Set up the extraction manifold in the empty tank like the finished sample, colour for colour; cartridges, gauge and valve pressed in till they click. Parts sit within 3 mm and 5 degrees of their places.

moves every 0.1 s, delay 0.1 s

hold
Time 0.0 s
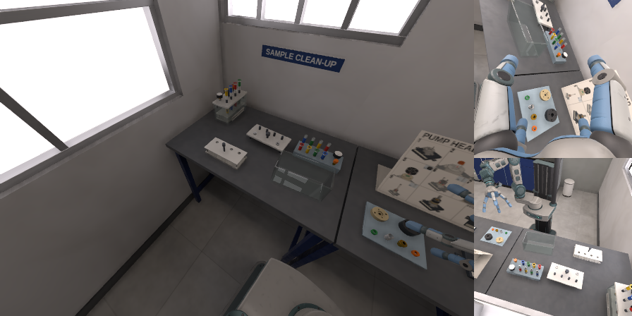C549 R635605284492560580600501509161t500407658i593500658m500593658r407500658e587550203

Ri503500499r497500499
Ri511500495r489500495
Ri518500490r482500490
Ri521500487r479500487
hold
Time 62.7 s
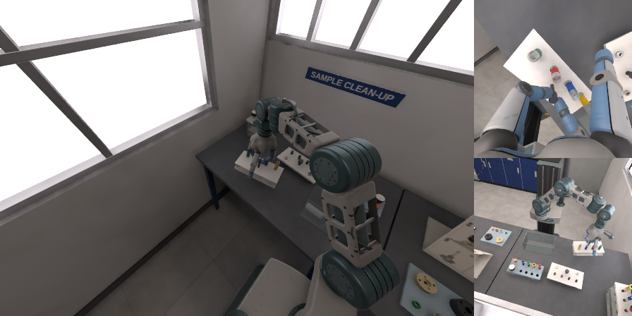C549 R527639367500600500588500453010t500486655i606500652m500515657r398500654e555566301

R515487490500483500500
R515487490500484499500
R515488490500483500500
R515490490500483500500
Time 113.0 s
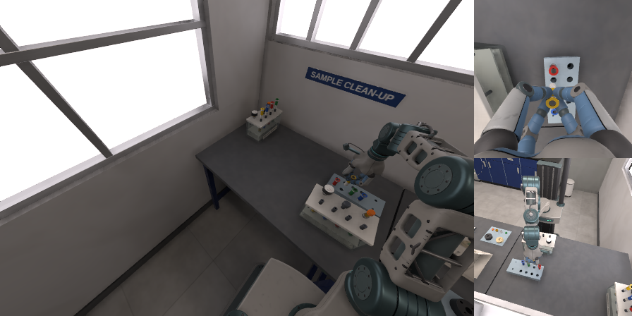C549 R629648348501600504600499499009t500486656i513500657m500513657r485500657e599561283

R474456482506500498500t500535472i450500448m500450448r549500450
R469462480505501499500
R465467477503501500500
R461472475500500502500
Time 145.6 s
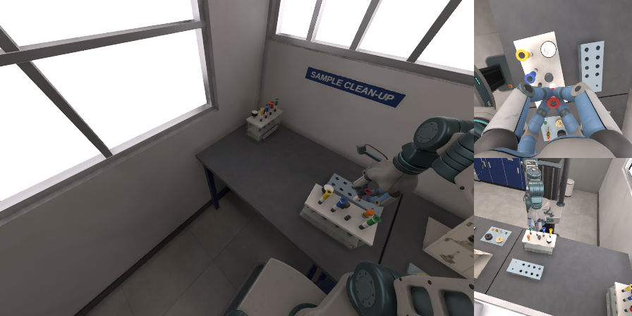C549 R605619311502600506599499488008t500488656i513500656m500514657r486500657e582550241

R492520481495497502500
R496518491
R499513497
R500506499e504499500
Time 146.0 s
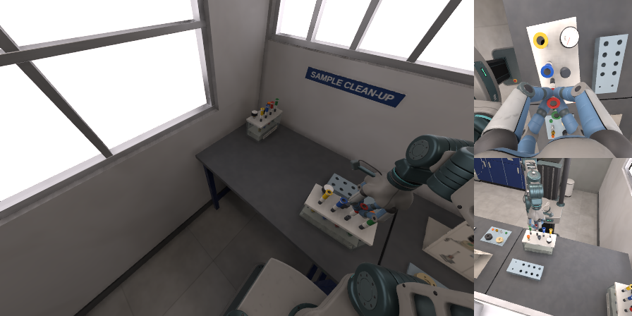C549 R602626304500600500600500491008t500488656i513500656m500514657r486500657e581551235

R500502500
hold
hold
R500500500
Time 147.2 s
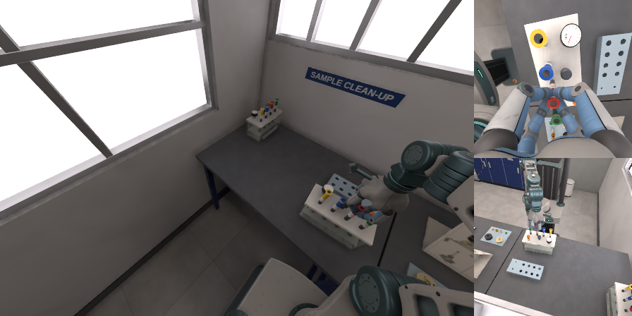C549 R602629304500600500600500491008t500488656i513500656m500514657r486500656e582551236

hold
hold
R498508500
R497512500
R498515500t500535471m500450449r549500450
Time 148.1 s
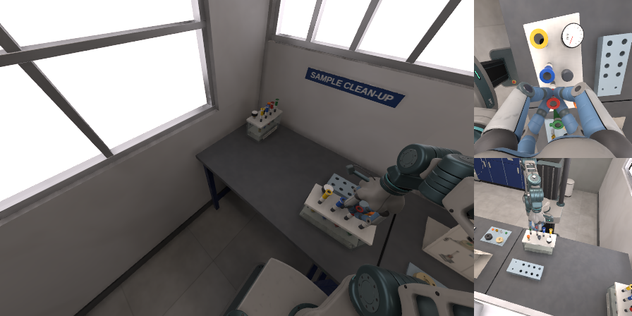C549 R602631304501600501600499491008t500488655i513500656m500514657r486500656e582551236

R500507500
R500503500
R500500500
hold
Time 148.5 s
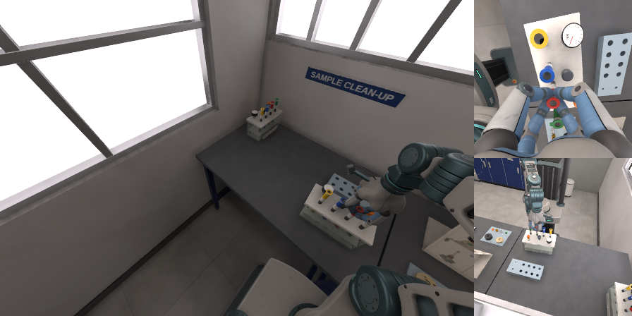C549 R602631304500600500600500491008t500487655i513500656m500514657r486500656e582551236

R499500500
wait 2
Rt500520488i470500479m500469479r530500479
Rt500500499i501500500m500499500r501500500
Rt500498500i502500500m500502500r498500500
Rt500496500i504500500m500504500r496500500
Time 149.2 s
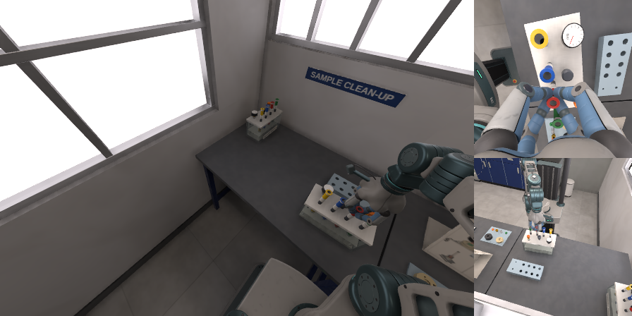C549 R601631304500600500600500491010t500487656i514500656m500515657r485500657e582551236

Rt500491500i508500499m500508499r491500499
Rt500490501i510500500m500509499r490500500
Ri508500501m500507500r493500500
Rt500497501i504500501r497500501
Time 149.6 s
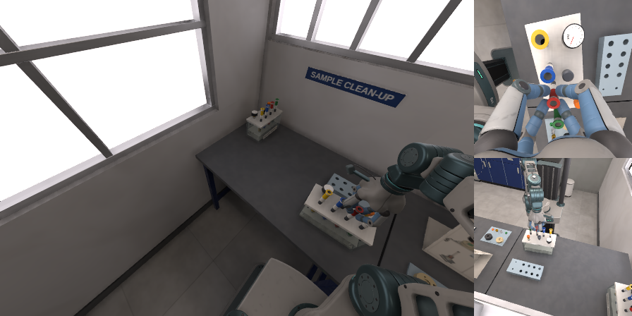C549 R601631304500600500600500491022t500480656i520500656m500521657r480500657e582551236

R500495500m500501501
R500486500
R501474499501500500500
R502464497502500499500
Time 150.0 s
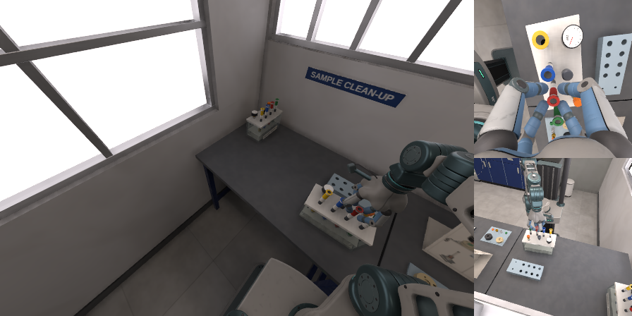C549 R601628304500600500600500491032t500475657i525500657m500526657r475500657e581551235

R505462491505500498500
R508467483510500497500
R513474476514501496500
R515481473517501497500
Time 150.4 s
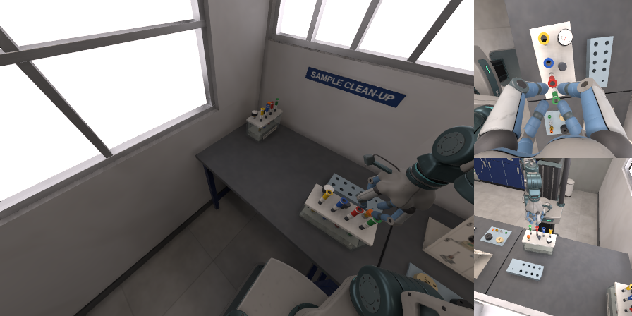C549 R603613300503600509600498491032t500475657i525500657m500526658r475500658e579553226

R515487475517500499500e496506449
R514490476517499501500
R512493476517498502500
R511495475518499502500
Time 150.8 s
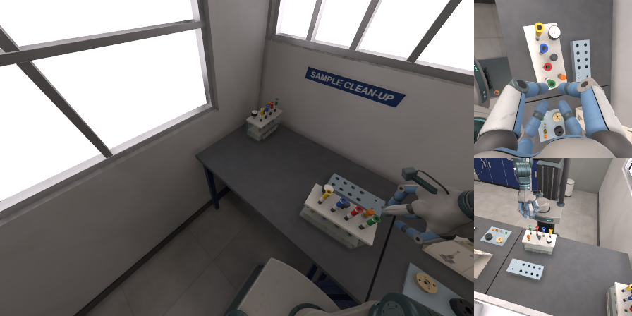C549 R609607291506595530599496490032t500475657i525500657m500526658r475500658e575556205

R513497474518499501500
R514499474518499500500
R514501475518500499500
R513502476517500499500
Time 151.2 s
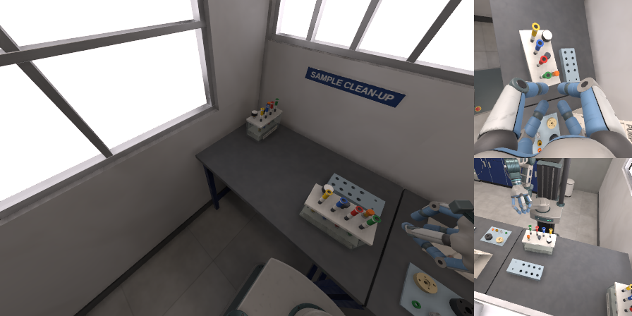C549 R615604280505583556600499491032t500475657i525500657m500526658r475500658e565556195

R511504479515500499500
R510506483512500500500
R507507488509500500500
R505507493505500500500
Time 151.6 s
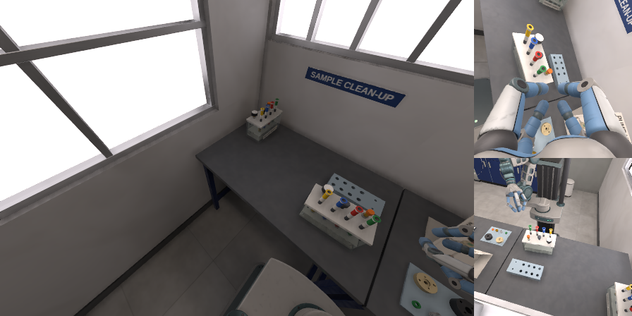C549 R620605271507568573600500491032t500475657i525500657m500526658r475500658e558554195

R503506496502500500500
hold
R500501500
R499500501500500500500
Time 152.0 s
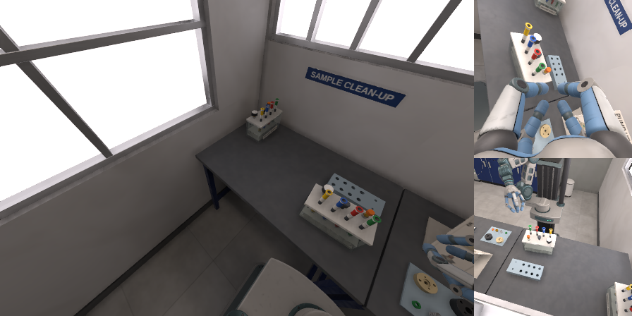C549 R621607269507564576600500491032t500475657i525500657m500526658r475500658e559553195

hold
R500500500
hold
hold
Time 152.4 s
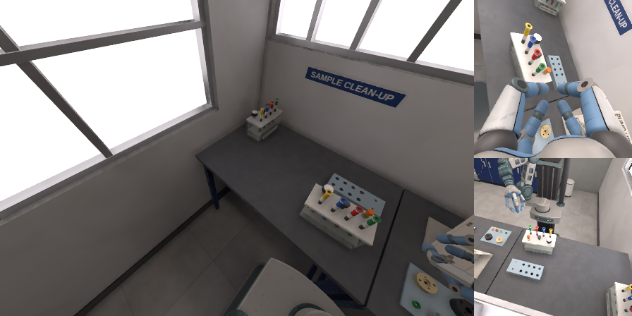C549 R621607269507564576600500491032t500475657i525500657m500526658r475500658e559553195

hold
hold
hold
hold
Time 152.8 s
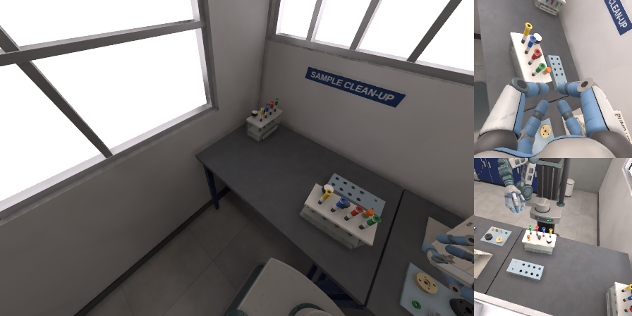C549 R621607269507564576600500491032t500475657i525500657m500526658r475500658e559553195

hold
hold
hold
hold
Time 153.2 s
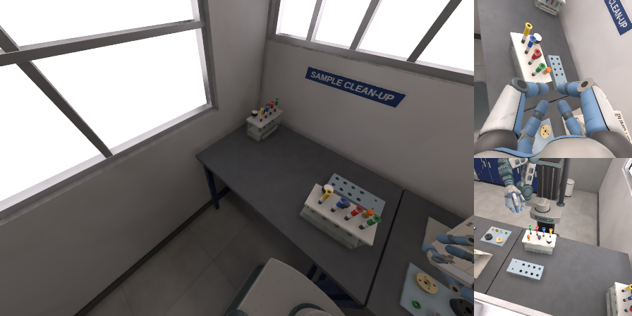C549 R621607269507564576600500491032t500475657i525500657m500526658r475500658e559553195

done
